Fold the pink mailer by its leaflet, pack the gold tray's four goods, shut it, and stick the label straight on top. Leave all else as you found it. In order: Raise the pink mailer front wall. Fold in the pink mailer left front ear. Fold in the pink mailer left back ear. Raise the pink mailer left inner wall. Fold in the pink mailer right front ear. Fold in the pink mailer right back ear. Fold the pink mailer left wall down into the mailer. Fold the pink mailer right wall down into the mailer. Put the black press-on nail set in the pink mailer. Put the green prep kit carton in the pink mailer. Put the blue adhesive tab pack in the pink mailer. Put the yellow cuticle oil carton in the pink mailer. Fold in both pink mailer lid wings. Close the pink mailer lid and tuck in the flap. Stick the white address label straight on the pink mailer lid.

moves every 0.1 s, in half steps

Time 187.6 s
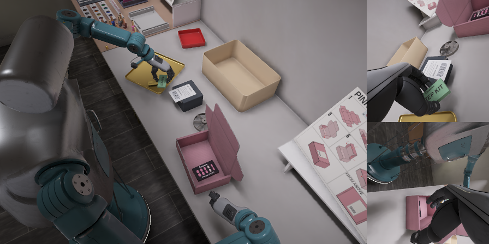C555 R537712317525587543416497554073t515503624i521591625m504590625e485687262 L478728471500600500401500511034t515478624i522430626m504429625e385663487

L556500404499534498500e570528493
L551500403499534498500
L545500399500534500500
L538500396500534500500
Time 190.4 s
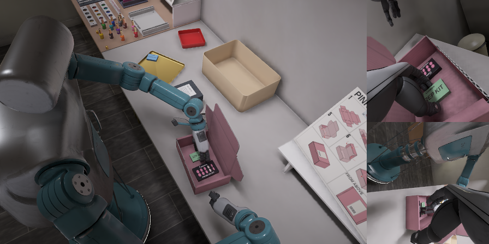C555 R537712316525587543416497554073t515503624i521591625m504590625e485687262 L519752385500600500457500590041t515482625i521426626m504425625e449686437

hold
Li500499500
hold
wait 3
L500472500
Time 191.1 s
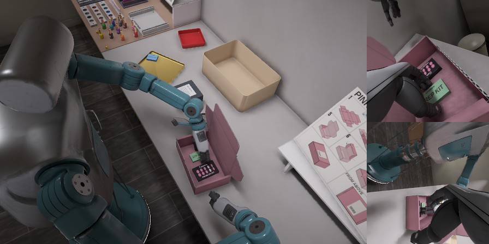C555 R537712316525587543416497554073t515503624i521591625m504590625e485687262 L519752385500600500457500590047t515484625i521422626m504423625e449686437

L500440500
L500412500
L496402505500498500500
L486418524500490500500e492460555
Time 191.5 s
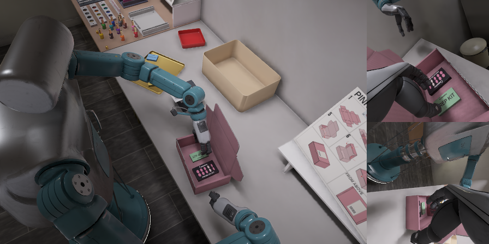C555 R537712316525587543416497554073t515503624i521591625m504590625e485687262 L518733386500600500456500590047t515484625i521422626m504423625e449680444

L474444544500480500500
L464472563498470501500
L457490575498464501500
L455500580501462502500
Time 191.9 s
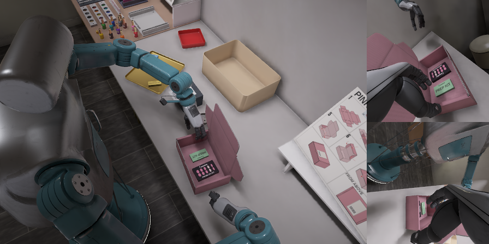C555 R537712317525587543416497554073t515503624i521591625m504590625e485687262 L510728401501600500436500577047t515484625i521422626m504423625e440676460

L455500580501462502500
L456500582498462501500
L457502583498462501500t500502500i500498500m500497500
L460502584500460500500t500504500i500497500m500496500
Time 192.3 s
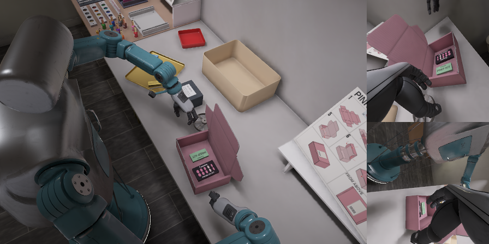C555 R537712317525587543416497554073t515503624i521591625m504590625e485687262 L501728418500600500417500556048t515485625i521422626m504421625e424676473

L464500582501460502500
L464500584501462502500t500502500e437484535
L467500585500462500500e437484531
L468500587500462500500e438482525
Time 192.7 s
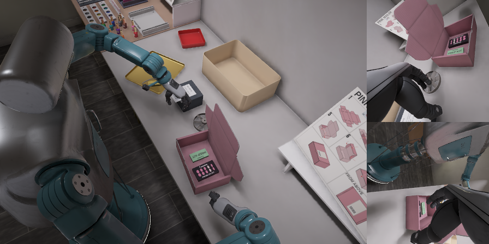C555 R537713316525587543416497554073t515503624i521591625m504590625e485688262 L494728434500600500405500533053t515487625i521420626m504419625e410673481

L468500587500462500500
L470500586501462502500
L471502587501462502500
L471502587500462500500
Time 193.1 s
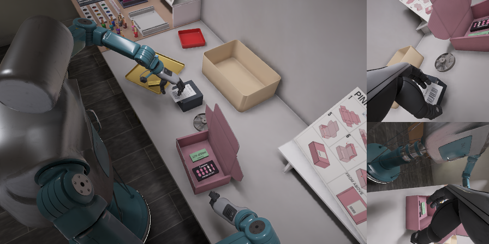C555 R537712316525587543416497554073t515503624i521591625m504590625e485687262 L486728456500600500400500501053t515488625i521419626m504419625e397669484

L469500588500462500500
L471498587502462499500
L471500587501462502500
L471502587501462502500
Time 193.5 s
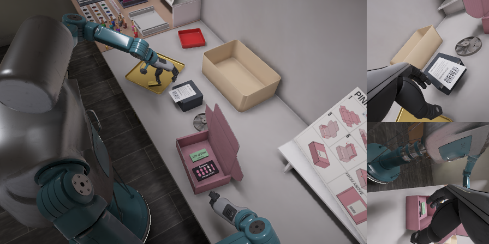C555 R537712316525587543416497554073t515503624i521591625m504590625e485687262 L480728475500600500404500472053t515488625i521419626m504419625e388666486

L468502587500462500500
L469500588502462499500
L471500587500462500500
L471500587500462500500
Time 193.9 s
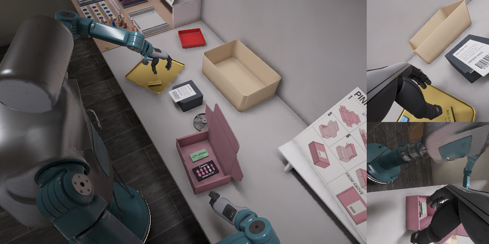C555 R537712316525587543416497554073t515503624i521591625m504590625e485687262 L473728494500600499416500446053t515488625i521419626m504419625e382663486

L470500586500462500500
L470500586501462502500
L471500587501462502500
L471500587502460499500e501492502
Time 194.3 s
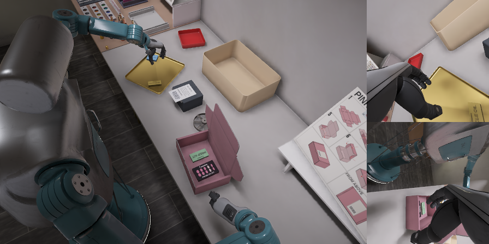C555 R537712316525587543416497554073t515503624i521591625m504590625e485687262 L467728512500600499435499424053t515488625i521419626m504419625e380661487

L470500586502460499500
L472500585500462500500
L473504579500462500500
L476510571503462501500
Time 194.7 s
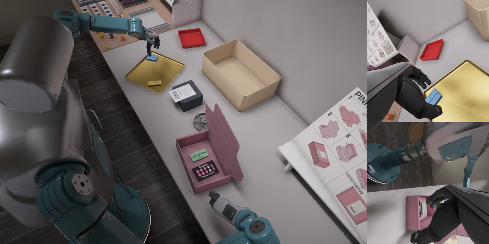C555 R537712317525587543416497554073t515503624i521591625m504590625e485687262 L460729530500600499459499409053t515488625i521419626m504419625e382661487

L478518563503464501500
L480534559500472500500
L481552556500482500500
L488558536
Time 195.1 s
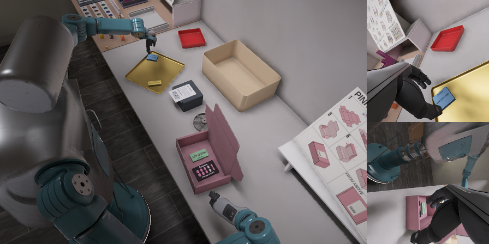C555 R537712317525587543416497554073t515503624i521591625m504590625e485687262 L456737543500600499476499403053t515488625i521419626m504419625e387666486

L494554517
L498534505
hold
hold
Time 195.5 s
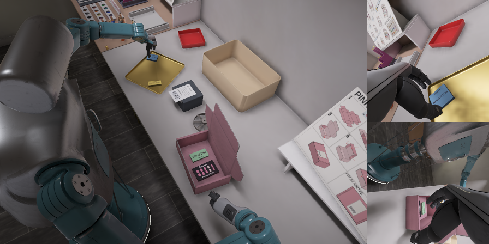C555 R537712316525587543416497554073t515503624i521591625m504590625e485687262 L456743544500600500476500403053t515488625i521419626m504419625e390670485

hold
L501514497500496500500i500499500
L501530497
L502534499500496500500
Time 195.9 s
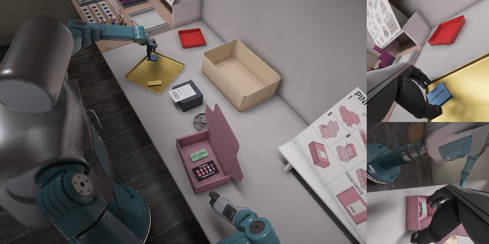C555 R537712316525587543416497554073t515503624i521591625m504590625e485687262 L456747543500600500478500402054t515488625i521419626m504419625e391671484

L502530499
L502526499
L500522500
L500512500
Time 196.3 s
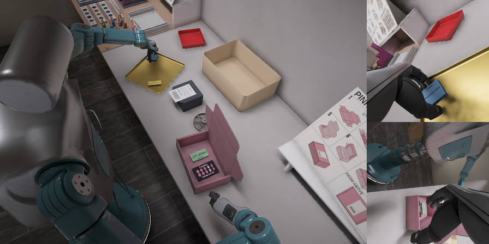C555 R537712316525587543416497554073t515503624i521591625m504590625e485687262 L456752543500600500479500402054t515488625i521419626m504419625e394674483

L500504500
hold
Lt500497500i500503500m500503500
Lt500495500i500505500m500505500
Lm500505500
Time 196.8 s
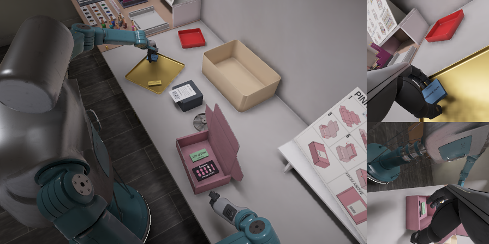C555 R537712316525587543416497554073t515503624i521591625m504590625e485687262 L456752543500600500479500402050t515486625i521421626m504421625e394675483

Lt500495500i500506500m500505500
Lt500496500i500505500m500505500
Lt500496500
Lt500497499i500502499m500500499
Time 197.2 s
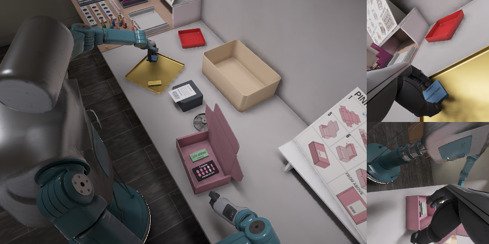C555 R537712316525587543416497554073t515503624i521591625m504590625e485687262 L456752543500600500479500402042t515483625i521426626m504426626e394675483

Lt501493499i500504499m500501499
Lt501489498i499507498m500502499
hold
Li499508499m500504500
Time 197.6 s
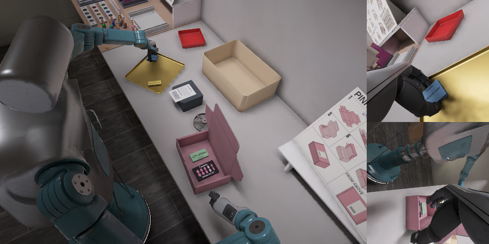C555 R537712316525587543416497554073t515503624i521591625m504590625e485687262 L456752543500600500479500402040t515481624i521426625m504426625e394675483

hold
hold
Lt500490499i500507499
hold
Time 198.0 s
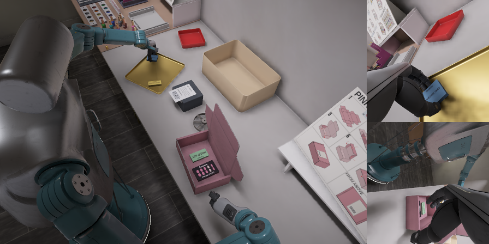C555 R537712316525587543416497554073t515503624i521591625m504590625e485687262 L456752543500600500479500402040t515481624i521427626m504426626e394675483

hold
hold
hold
L500474500e491480509
L500444500500504500500
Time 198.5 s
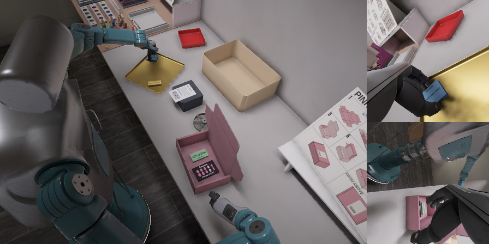C555 R537713317525587543416497554073t515503624i521591625m504590625e485687262 L456750543500600500479500402040t515481625i521427626m504426626e393673484

L499418498500518500500
L501408493500532500500
L509420475500538500500
L517444452500540500500
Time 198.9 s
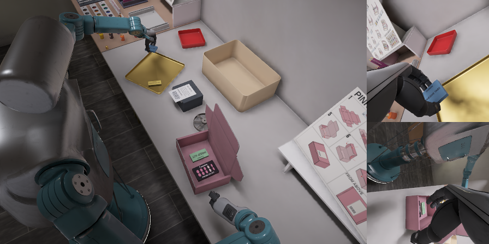C555 R537712316525587543416497554073t515503624i521591625m504590625e485687262 L457733541500600500460500408040t515481625i521427626m504426626e384663487

L523466434500540500500
L525482426498538501500
L528494415498538501500
L532500409500538500500
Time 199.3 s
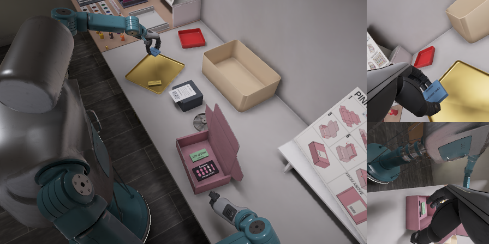C555 R537712316525587543416497554073t515503624i521591625m504590625e485688262 L461728528500600500438500421040t515481625i521427626m504426626e379660487

L533500404500540500500
L533500404497540499500
L533500404497538499500
L533500404498538501500
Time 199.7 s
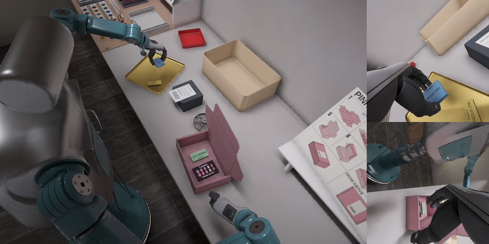C555 R537712316525587543416497554073t515503624i521591625m504590625e485688262 L469728507500600500418500443040t515481625i521427626m504426626e378660487

L533500404500538500500e519506501
L535500403500540500500
L533500404498540501500
L533502404498538501500
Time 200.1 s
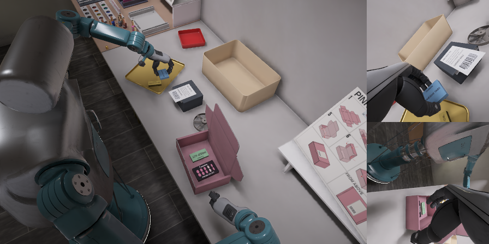C555 R537712316525587543416497554073t515503624i521591625m504590625e485687262 L477728483500600500404500473040t515481625i521427626m504426626e383663487

L533500404499538498500
L533500404499538498500
L533500404498538501500
L533500404498538501500
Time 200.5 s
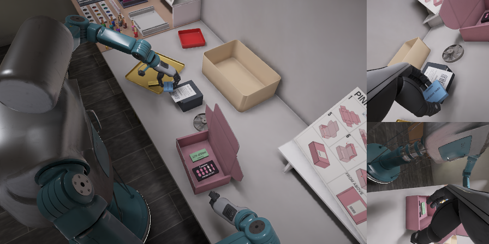C555 R537712316525587543416497554073t515503624i521591625m504590625e485687262 L483728465500600500400500497040t515481625i521427626m504426626e392668485

L533500404500540500500e556516489
L531500405500540500500
L534500405500538500500
L534500405500538500500
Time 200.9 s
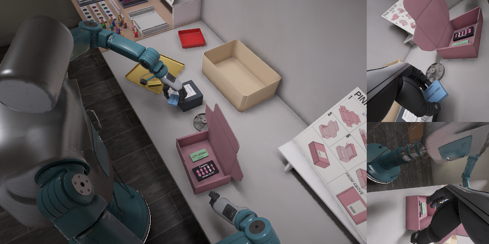C555 R537712316525587543416497554073t515503624i521591625m504590625e485687262 L491728441500600500405500530040t515481625i521427626m504426626e405672482

L536500404499538498500
L537500406497538499500
L540500407498538501500
L542498408500540500500e580504455
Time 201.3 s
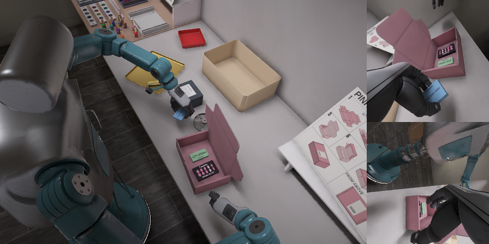C555 R537712317525587543416497554073t515503624i521591625m504590625e485687262 L500728421500600500417500556040t515481625i521427626m504426626e420676475

L545498408500540500500e581502448
L546500410499538498500e579502440
L549500411499538498500
L550502413500538500500
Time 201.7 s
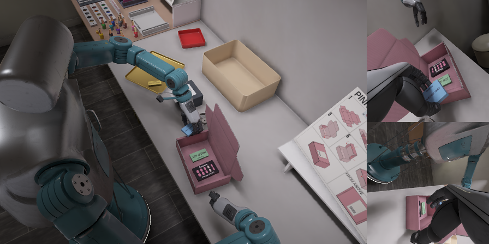C555 R537712317525587543416497554073t515503624i521591625m504590625e485687262 L508728404500600500434500575040t515481625i521427626m504426626e438676462

L547508416500538500500
L540520427499534498500
L526554453499522498500
L512582477
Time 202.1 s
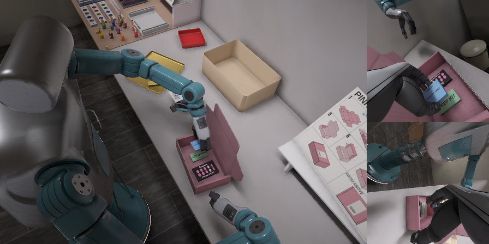C555 R537712316525587543416497554073t515503624i521591625m504590625e485687262 L518734386499600499457500590040t515481625i521427626m504426626e449679445

L505578493
L502558499
L501542502
L501532502t501492499i500505499m500503499
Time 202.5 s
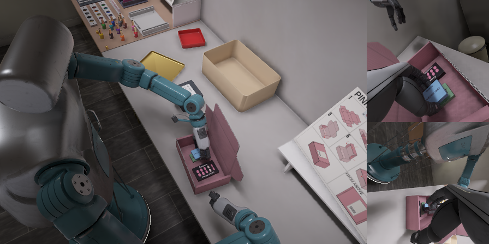C555 R537712316525587543416497554073t515503624i521591625m504590625e485687262 L519747385500600499458500591040t515481625i521427626m504426626e449685439

L499518503t500497500i500502500m500501500
Lt500501500i500499500m500499500
L500500500t500501500m500498500
Lt500502500i500498500m500498500
